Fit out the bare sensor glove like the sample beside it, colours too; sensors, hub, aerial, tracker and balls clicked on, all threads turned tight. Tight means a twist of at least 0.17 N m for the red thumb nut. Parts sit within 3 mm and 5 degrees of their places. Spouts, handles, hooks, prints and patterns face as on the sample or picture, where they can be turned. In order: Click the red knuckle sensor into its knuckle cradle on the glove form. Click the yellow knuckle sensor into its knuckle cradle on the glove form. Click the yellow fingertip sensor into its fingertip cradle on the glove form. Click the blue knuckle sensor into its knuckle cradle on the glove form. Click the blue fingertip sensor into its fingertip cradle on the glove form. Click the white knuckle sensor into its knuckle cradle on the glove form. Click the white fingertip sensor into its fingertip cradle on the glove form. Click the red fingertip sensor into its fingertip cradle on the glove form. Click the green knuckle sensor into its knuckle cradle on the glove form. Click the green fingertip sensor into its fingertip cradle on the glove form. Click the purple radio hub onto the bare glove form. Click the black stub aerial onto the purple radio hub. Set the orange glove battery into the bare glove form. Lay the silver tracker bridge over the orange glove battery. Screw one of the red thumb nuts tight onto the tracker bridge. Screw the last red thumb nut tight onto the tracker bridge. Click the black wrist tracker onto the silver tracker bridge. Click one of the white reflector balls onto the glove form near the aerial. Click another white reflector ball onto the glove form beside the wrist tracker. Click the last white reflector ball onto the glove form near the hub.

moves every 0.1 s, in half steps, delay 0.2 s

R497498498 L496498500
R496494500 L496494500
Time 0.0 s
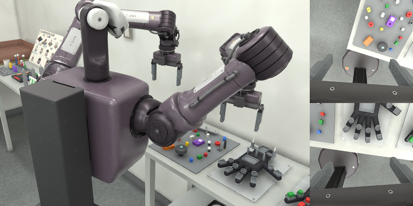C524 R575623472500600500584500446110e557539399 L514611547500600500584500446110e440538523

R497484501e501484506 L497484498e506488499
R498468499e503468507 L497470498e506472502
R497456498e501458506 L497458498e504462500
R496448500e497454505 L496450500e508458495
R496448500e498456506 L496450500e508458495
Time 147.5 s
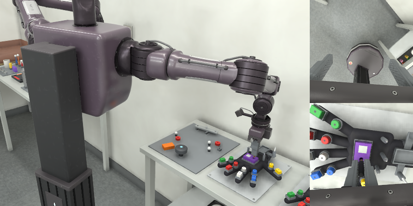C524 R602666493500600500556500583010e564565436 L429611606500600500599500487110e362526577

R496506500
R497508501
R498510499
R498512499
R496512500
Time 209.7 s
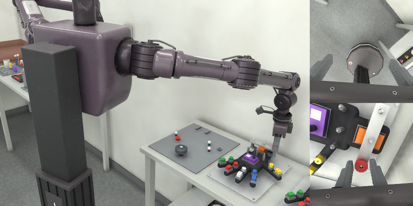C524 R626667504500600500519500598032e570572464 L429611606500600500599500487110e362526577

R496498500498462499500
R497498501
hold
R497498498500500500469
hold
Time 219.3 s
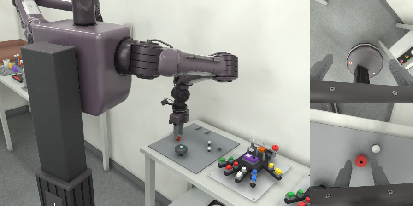C524 R531684553500600500553500585036e562579495 L429611606500600500599500487110e362526577

hold
hold
R498498499500500500464
hold
hold
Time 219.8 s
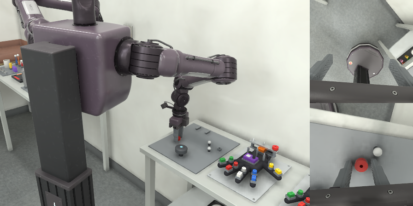C524 R531686553500600500553500585036e562580496 L429611606500600500599500487110e362526577

hold
hold
hold
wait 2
R499478497500496500500
R500458496500492500500
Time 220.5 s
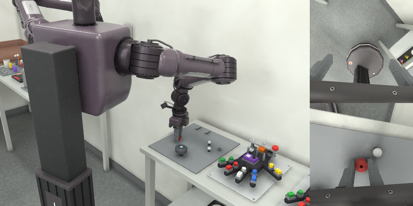C524 R531686553500600500553500585024e562580496 L429611606500600500599500487110e362526577

R505442496500486500500
R512432493500480500500
R524426489500474500500
R538426482500470500500
R556430476500468500500e517454459
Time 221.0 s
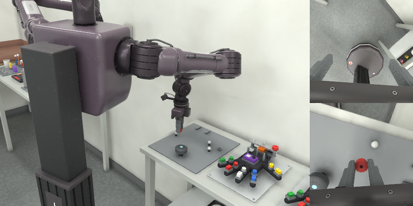C524 R534670552500600500538500592024e565572491 L429611606500600500599500487110e362526577

R572440470498466499500
R582456465498464499500
R590470460500464500500
R594482461500466500500
R594490461500466500500
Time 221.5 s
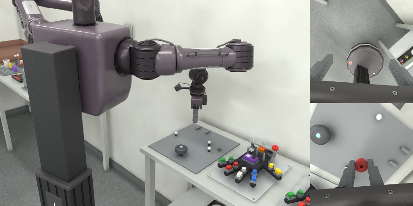C524 R554655544500600500506500600024e569563476 L429611606500600500599500487110e362526577

R594494461501464498500
R594498461501464498500e500488471
R591500461499464497500e499490483
R593500462501464498500
R591502461500464500500
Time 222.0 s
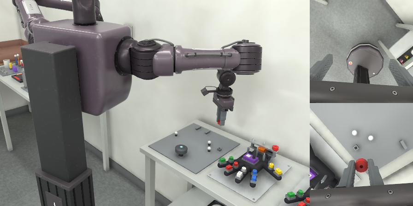C524 R580654533500600500473500596024e570560464 L429611606500600500599500487110e362526577

R590502463500464500500
R584506466499468497500
R572510470499472497500
R553516477501476498500
R537522483501482498500
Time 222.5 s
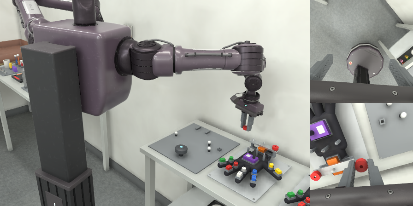C524 R605656524500600500445500583024e570561463 L429611606500600500599500487110e362526577

R518524490500490500500
R504522498
R496512500
hold
hold
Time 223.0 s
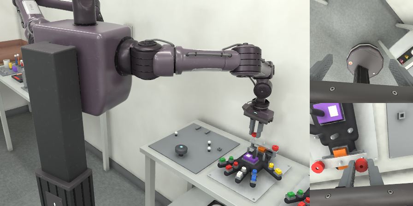C524 R610663522500600500438500578024e570563466 L429611606500600500599500487110e362526577

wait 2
R498498499
R498500499
R497504501
R496508500
R497510498
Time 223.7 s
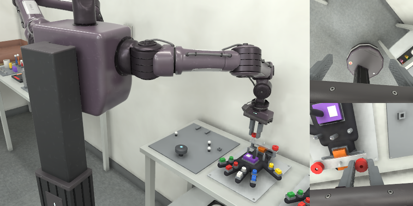C524 R610663522500600500438500578024e570563466 L429611606500600500599500487110e362526577

R498512499
R498514499
R498512499
hold
hold
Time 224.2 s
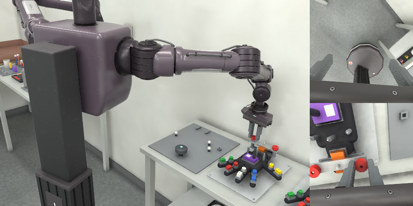C524 R610666522500600500438500578023e570565467 L429611606500600500599500487110e362526577

hold
hold
R498504499500508500500
R498504499500546500500
R498504499500586500500e500508504
R498504499500604500500
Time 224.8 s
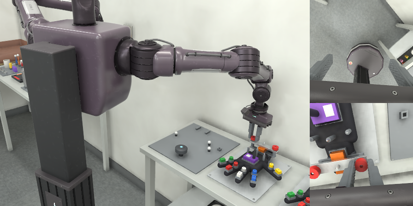C524 R610666522500600500444500583023e570565467 L429611606500600500599500487110e362526577

R498504499500608500500
R498504499500610500500
R498504499500610500500
R498504499500610500500
R498504499500610500500e498508506
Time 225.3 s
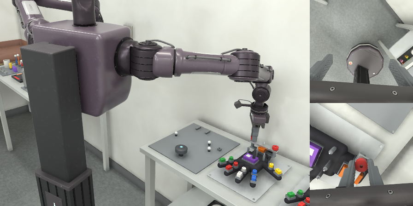C524 R610666522500600500538500593023e570568466 L429611606500600500599500487110e362526577

R500504500502608501500
R500504500502608501500
R500504500500610500500
R500504500500610500500
R500504500502608501500
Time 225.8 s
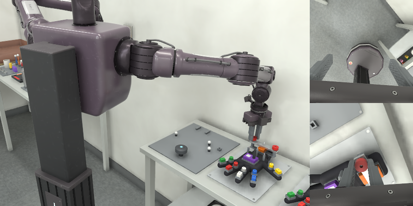C524 R610666522500600500599500515023e570571466 L429611606500600500599500487110e362526577

R500504500502608501500
R500504500501610498500e500508504
R500502500501610498500
R500502500502608501500
R500502500502610501500
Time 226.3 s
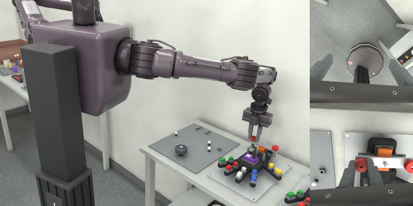C524 R610667522500600500563500423023e569574465 L429611606500600500599500487110e362526577

R500502500501610498500
R500502500501602498500
R501502498501564498500
hold
hold
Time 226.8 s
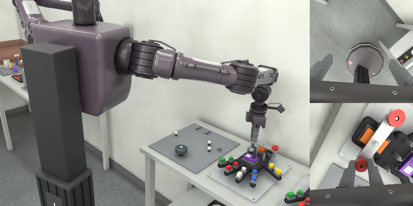C524 R610667522500600500472500404023e569577465 L429611606500600500599500487110e362526577

hold
R500502500501502498510
R500502500501502498509
hold
hold
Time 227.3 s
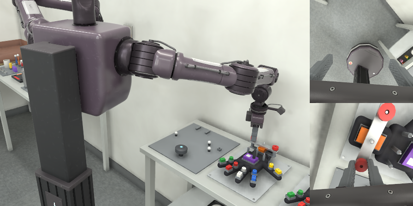C524 R610667522500600499468499405023e569577465 L429611606500600500599500487110e362526577

hold
hold
R498496496500474500500
R497496498500430500500e502488508
R498498499500402500500
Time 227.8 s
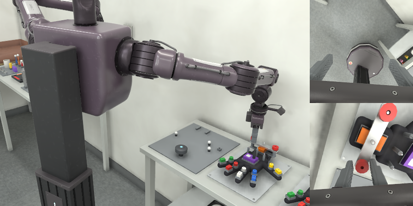C524 R610667522500600500476500403032e569577465 L429611606500600500599500487110e362526577

R498498499500394500500
R497498501500392500500
R497498498500392500500
R497498498500392500500
R497498498501392498500e503488507
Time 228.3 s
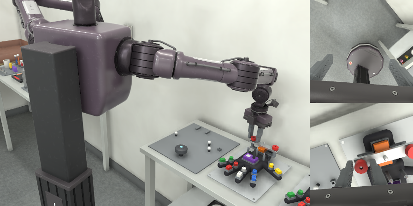C524 R610667522500600500568500427032e569574465 L429611606500600500599500487110e362526577

R497498501501392498500
R497498501500392500500
R497498501498392499500
R498498499499392497500
R497498498500392500500e499484509
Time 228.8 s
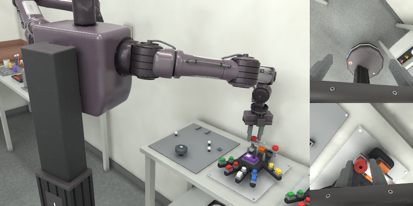C524 R610667522500600500598500521032e570571466 L429611606500600500599500487110e362526577

R497498498500392500500
R497496501500392500500
R497498498500392500500
R498498499501392498500
R498498499501392498500
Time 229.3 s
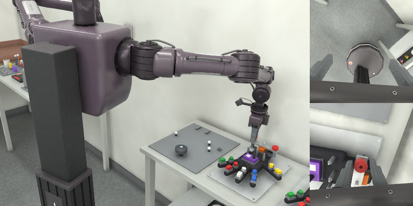C524 R610667522500600500531500595032e570568467 L429611606500600500599500487110e362526577

R497498498498392499500
R497498498498392499500e499484516
R498498499500392500500
R497496501500392500500
R498498499500392500500
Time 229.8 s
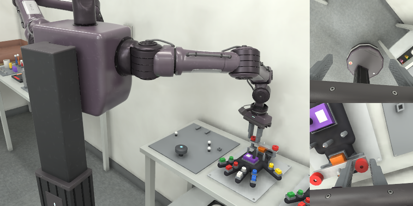C524 R610667522500600500434500575032e570564468 L429611606500600500599500487110e362526577

R497498498500394500500
R498498499501394498500e501504503
R497498498500392500500
R498498496500392500500
R497496501500392500500
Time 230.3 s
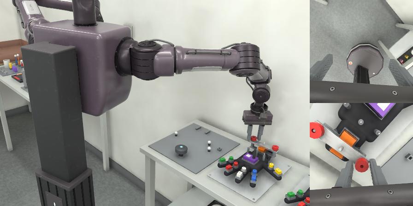C524 R610667522500600500402500482032e570563469 L429611606500600500599500487110e362526577

R496498500500416500500
R497498501500460500500
hold
hold
R498498496500500500468
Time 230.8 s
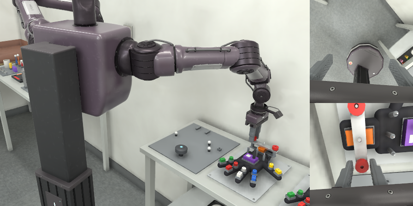C524 R610667522500600500428500430032e570561470 L429611606500600500599500487110e362526577

hold
hold
hold
hold
hold
R497498501501526498500
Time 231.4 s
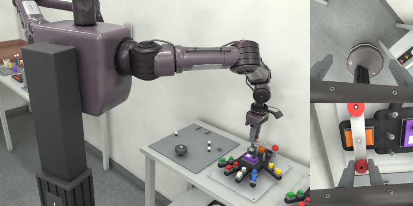C524 R610667522500600500428500430024e570561470 L429611606500600500599500487110e362526577

R497498501501570498500
R497496501500600500500
R499496502501608498500
R499496502501608498500
R500496500500610500500
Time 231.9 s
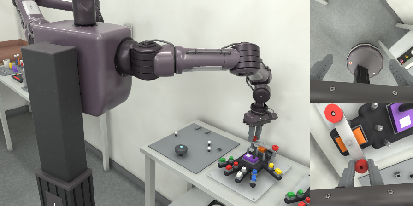C524 R610667522500600500402500479024e570564468 L430611606500600500599500487110e362526577

R500496500501610498500
R500496500501608498500
R500496500501608498500
R500496500501610498500
R502496501501610498500e500506507
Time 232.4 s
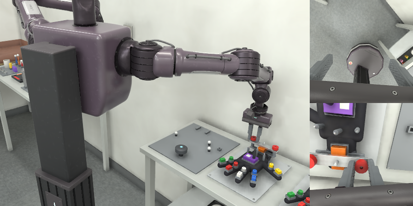C524 R610667522500600500433500574024e570568466 L429611606500600500599500487110e362526577

R502496501501608498500
R502496501501608498500
R501496498500610500500
R501496498500610500500
R501496498500610500500
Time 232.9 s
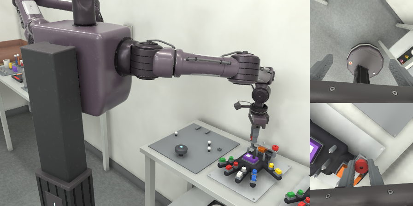C524 R610667522500600500530500595024e570571466 L429611606500600500599500487110e362526577

R501496498500610500500
R501496498500608500500
R501496498500608500500e498504506
R501496498500610500500
R499496497500610500500
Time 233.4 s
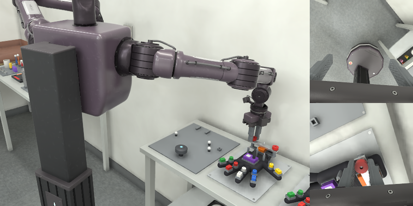C524 R610667522500600500598500522024e570573465 L429611606500600500599500487110e362526577

R499496497500610500500
R499496497500608500500
R499496497500608500500
R499494497502610501500
R498494499502610501500e498504506
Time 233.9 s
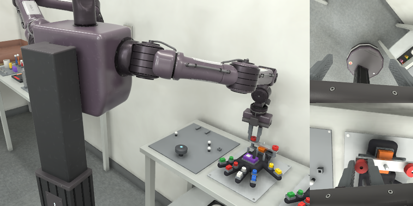C524 R610668522500600500568500427024e569576465 L429611606500600500599500487110e362526577

R498494499502608501500
R498494499502608501500
R498494499500584500500
R498494499501540498500
hold
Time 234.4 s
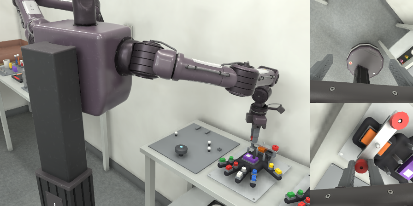C524 R610668522500600500473500404024e569578464 L429611606500600500599500487110e362526577

hold
R498494499501500498510
R498494499501500498508
hold
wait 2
R497500498500500500500
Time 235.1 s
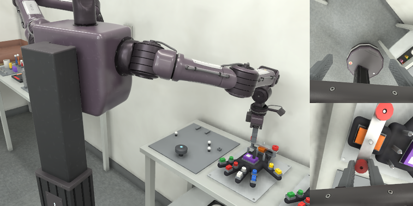C524 R610667522500600500463500407032e569578464 L429611606500600500599500487110e362526577

R497500498500492500500
R496500500500454500500
R498498499500412500500
R498496499500394500500
R497496501500392500500
